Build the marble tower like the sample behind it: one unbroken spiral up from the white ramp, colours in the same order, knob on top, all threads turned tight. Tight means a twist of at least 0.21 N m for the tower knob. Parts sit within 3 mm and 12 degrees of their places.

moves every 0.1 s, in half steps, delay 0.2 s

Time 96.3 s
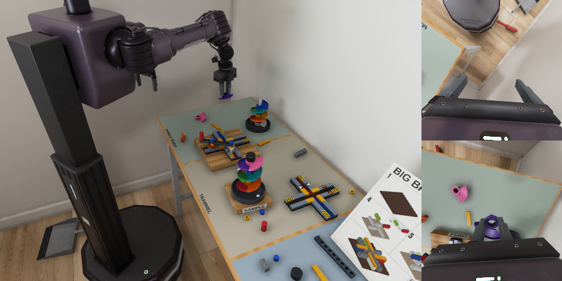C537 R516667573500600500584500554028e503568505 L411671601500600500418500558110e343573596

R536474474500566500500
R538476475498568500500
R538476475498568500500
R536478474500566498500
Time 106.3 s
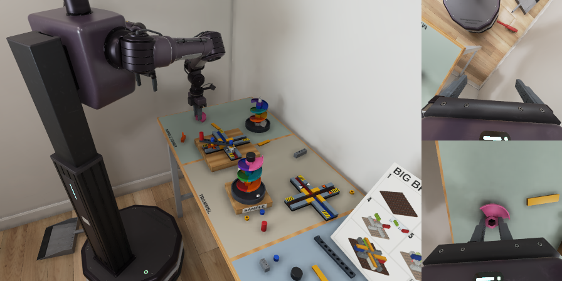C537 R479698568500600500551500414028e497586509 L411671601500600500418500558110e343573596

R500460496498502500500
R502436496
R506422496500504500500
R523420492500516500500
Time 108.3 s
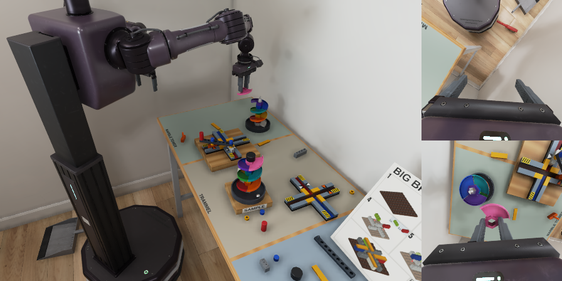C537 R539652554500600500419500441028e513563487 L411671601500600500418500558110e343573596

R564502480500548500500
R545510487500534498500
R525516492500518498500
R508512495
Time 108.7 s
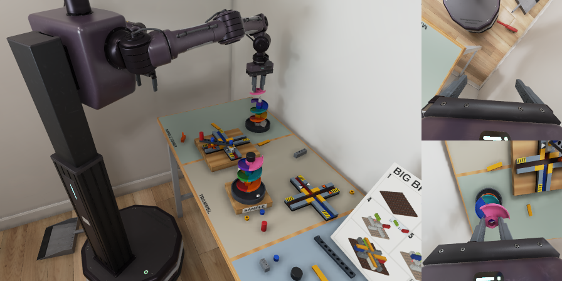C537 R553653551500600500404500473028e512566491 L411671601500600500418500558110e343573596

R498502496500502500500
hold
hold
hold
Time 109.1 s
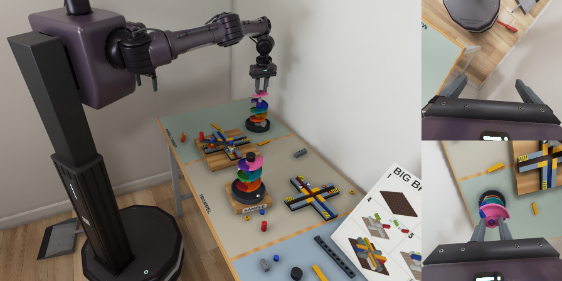C537 R555654551500600500403500476028e511567492 L411671601500600500418500558110e343573596

hold
hold
R494500498
hold
R494498496
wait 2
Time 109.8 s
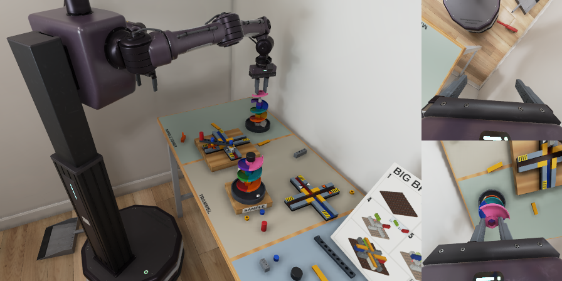C537 R554655551500600500403500476028e511567492 L411671601500600500418500558110e343573596

R494508496
R494520496
R494528496
R496528498
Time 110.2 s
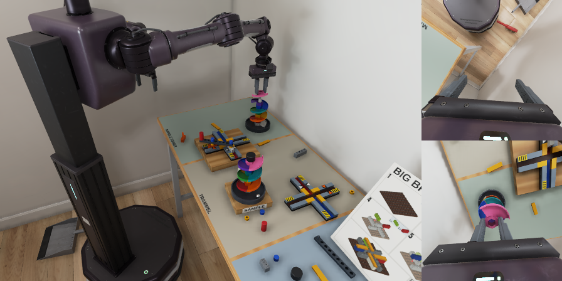C537 R554656550500600500403500476028e512568491 L411671601500600500418500558110e343573596

R496528498
R496522496502500498512
R494514496
hold
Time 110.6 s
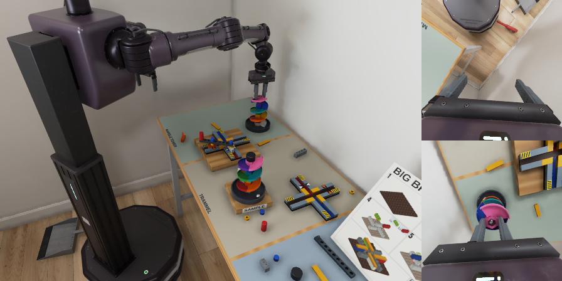C537 R554662551500600500403500476028e512572491 L411671601500600500418500558110e343573596

hold
hold
hold
hold
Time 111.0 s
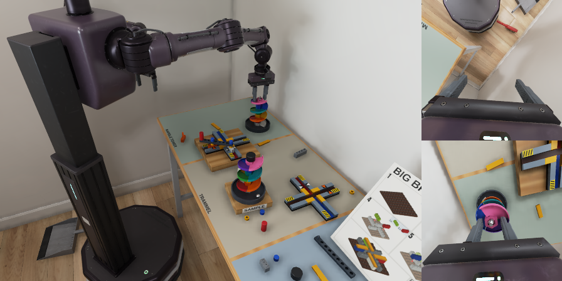C537 R554664550501600500403501476040e512572491 L411671601500600500418500558110e343573596

R496498496
R496488496
R496472496500500502500
R503454488500494502506
R510440473500486500500
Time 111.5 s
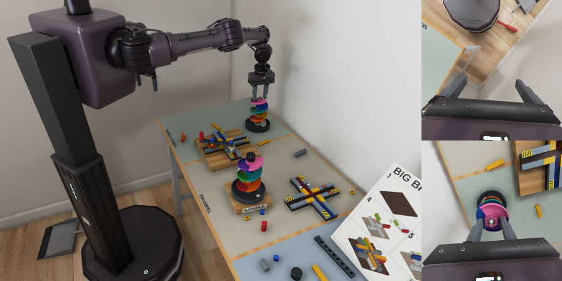C537 R554661550500600500403500476040e512571491 L411671601500600500418500558110e343573596

R521442451500474500500
R531456430500460500500
R536472416500452500500
R536484410500450500500e513480451
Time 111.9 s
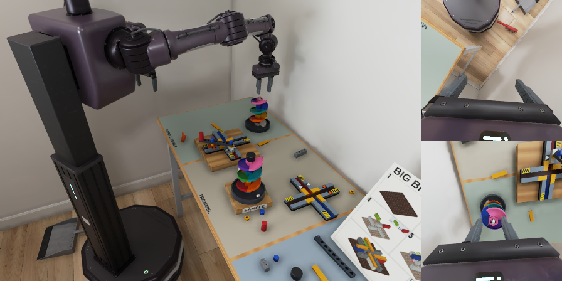C537 R559650541500600500410500457046e515563482 L411671601500600500418500558110e343573596

R532494410500450500500e511484453
R530498412500448500500e508486448
R526502412500448500500e507496450
R524504411500448500500e505500452
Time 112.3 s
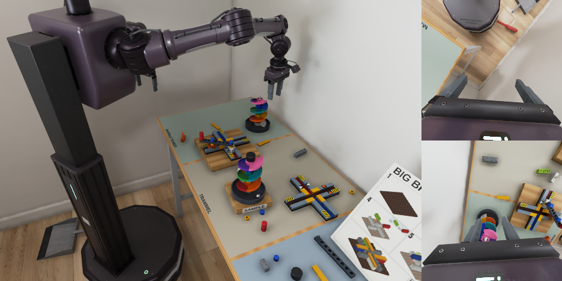C537 R567648521499600500433500426046e518559467 L411671601500600500418500558110e343573596

R522508409500448500500e503504450
R520508409500448500500e502508448
R518510409500448498500e502516448
R516512409500448498500e500520448
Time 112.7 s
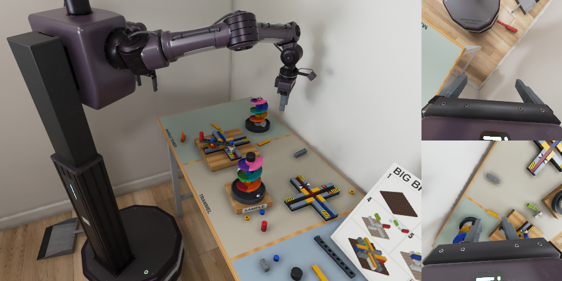C537 R572650502499600500467500406046e519560453 L411671601500600500418500558110e343573596

R512514409500448500500e497522452
R510514410500448500500e495518456
R510516408500448500500e493522455
R508516408500448498500e491524455
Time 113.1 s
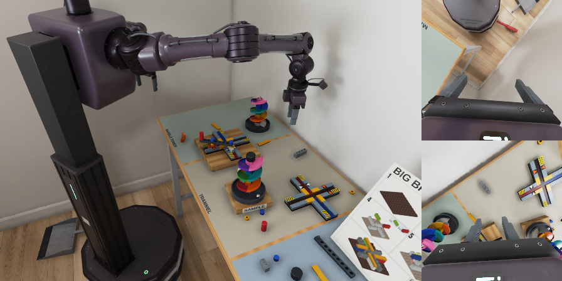C537 R576653481499600500506500400046e518564440 L411671601500600500418500558110e343573596

R504518408500448498500e489524457
R502518410500448500500e489522461
R500518408500448500500
R498520408500448500500
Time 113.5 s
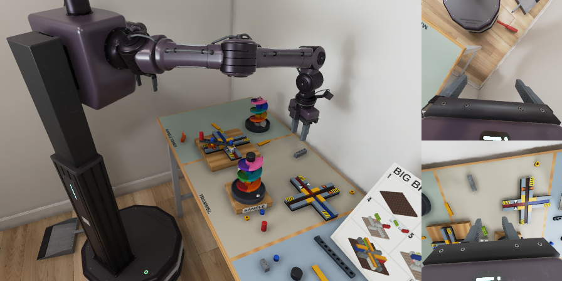C537 R578658461499600500544501410046e515569429 L411671601500600500418500558110e343573596

R498520410500448498500
R496520410500448498500
R492522407500450500500
R490522407498450500500
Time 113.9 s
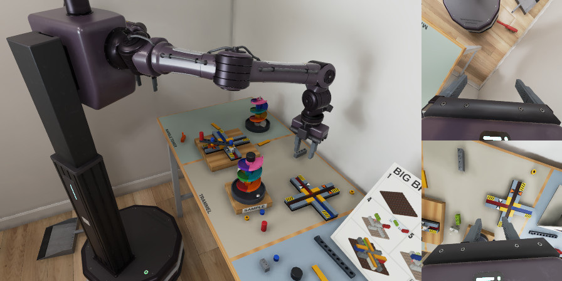C537 R578663441500600500576501435046e510574420 L411671601500600500418500558110e343573596

R488522409498448500500
R486524411500448500500
R484526411500450498500e489502481
R482526409500450498500e491498483
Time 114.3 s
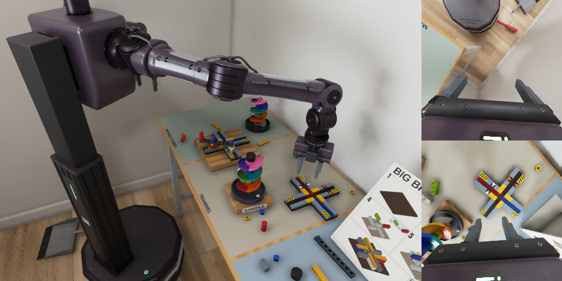C537 R576669421499600500595501468046e507576414 L411671601500600500418500558110e343573596

R481520423500458500500e493494491
R486514449500472500500
R490508471500482500500
R490506475500486500500
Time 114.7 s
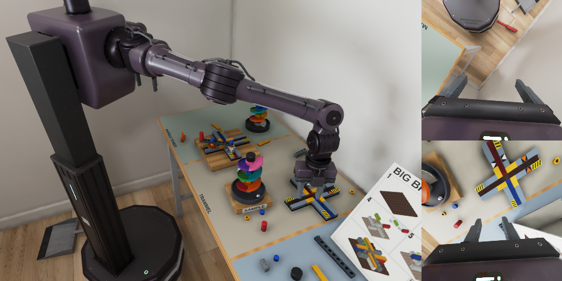C537 R573674404500600500600500498046e504576411 L411671601500600500418500558110e343573596

R490508473500486500500
R490510469500486500500
R490510473500486500500
R488512475500486500500
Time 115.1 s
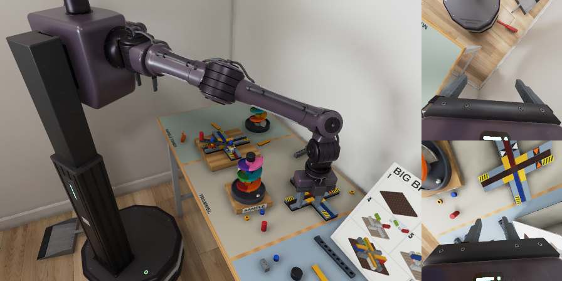C537 R572676398499600500600501509046e504575411 L411671601500600500418500558110e343572596

R489508483500490500500
hold
hold
R498498500
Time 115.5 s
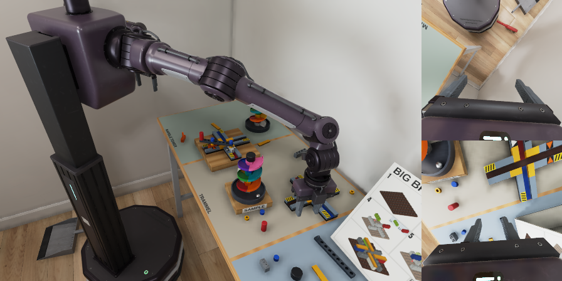C537 R570678395499600500599501517046e505574411 L411671601500600500418500558110e343572596

hold
B501499497
B505498485
B512495468
B518492451
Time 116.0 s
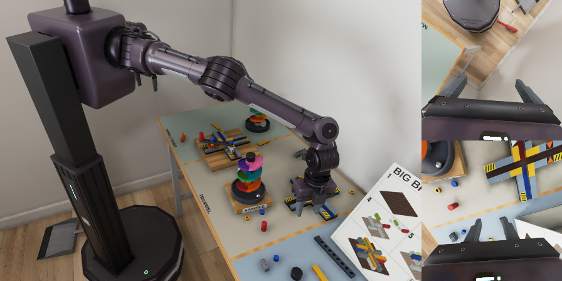C537 R570678394499600500599501516046e504574410 L412671601500600500419500558110e346572598

B521490442
B521490441
B519491448
B514493461
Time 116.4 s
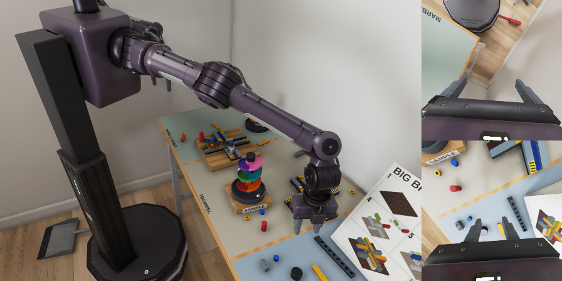C537 R563679371499600500600501501046e501574396 L439671600500600500429500570110e376573608

B507496478
hold
hold
hold
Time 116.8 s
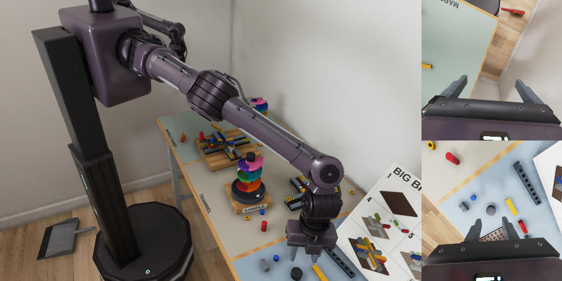C537 R557679356499600500600501490046e497573389 L457671596500600500436500577110e389572610

hold
hold
hold
hold
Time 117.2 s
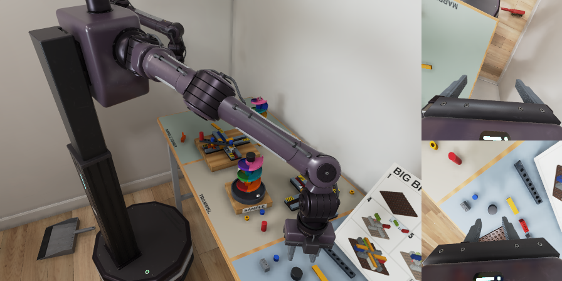C537 R557678357499600500600501491046e498574390 L456671597500600500436500577110e389572610

hold
hold
hold
R498512502
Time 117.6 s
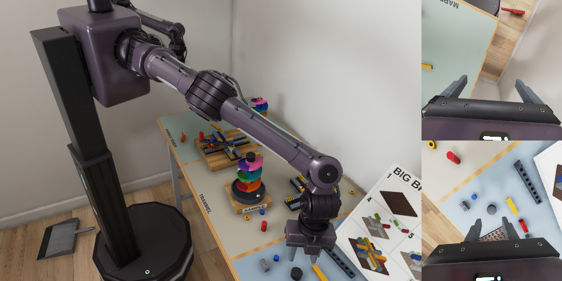C537 R557678357499600500600501491046e497574389 L456671597500600500436500577110e389572610

R498528502500500498500
R498548502
R498562500
R498560502
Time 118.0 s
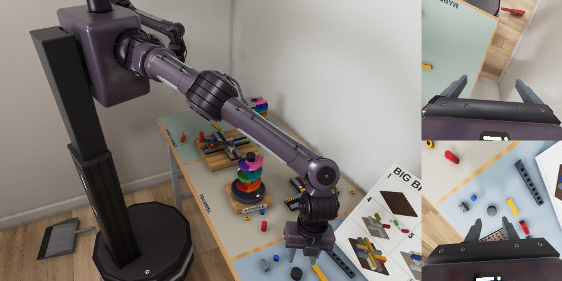C537 R557683357500600500600500491046e500575391 L456671597500600500436500577110e389572610

R496550502
R496536500
R496522502
R496510502
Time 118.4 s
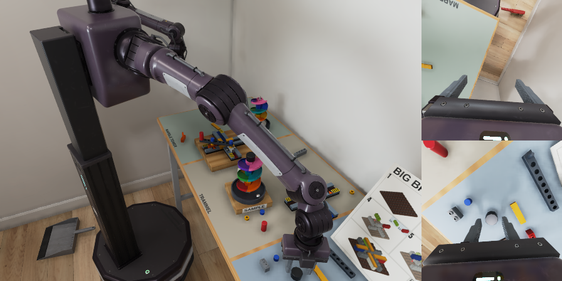C537 R557696357499600500600501491046e504581396 L456671597500600500436500577110e389572610

hold
hold
R500496500500500498476
hold
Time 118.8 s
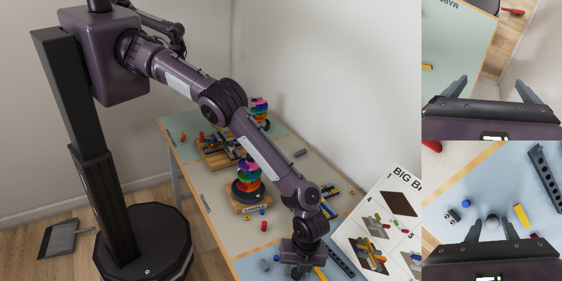C537 R556699357500600500600500491046e504582396 L456671597500600500436500577110e389572610

hold
hold
hold
hold
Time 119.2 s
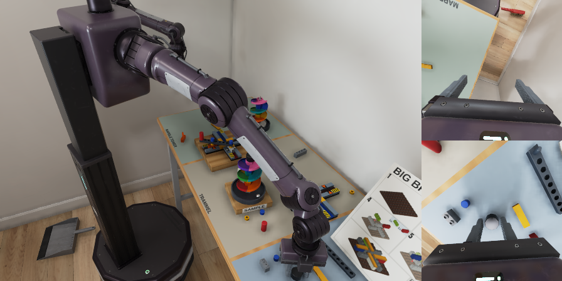C537 R557698357500600500600500491032e504581396 L456671597500600500436500577110e389572610

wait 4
R498496504
hold
hold
hold
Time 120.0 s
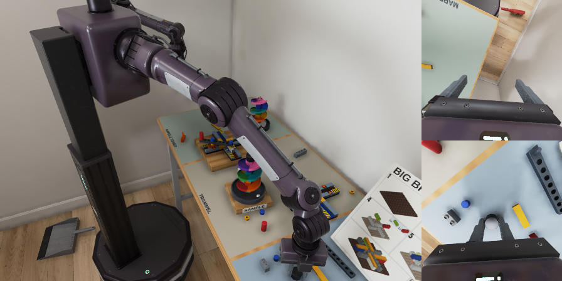C537 R557698358500600500600500491031e504581396 L456671597500600500436500577110e389572610

R498480500 L511498493502504498475
R498460500 L529496484504510494500
R498442502500500502500 L554494474507520488500
R498432506 L575492463509528485500
R496442532500496502500 L587492458511532481500
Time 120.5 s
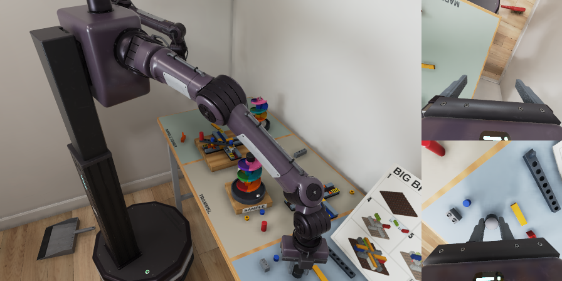C537 R557693357500600500600500491031e502577393 L461670594503600502440500580099e394573609

R494456562500490500500 L593492454511532479500e563498484
R494460590500486500500 L593494454510532479500e561496482
R495460606500484500500 L593496454508534478500
R494462616502482500500 L591498454506534478500
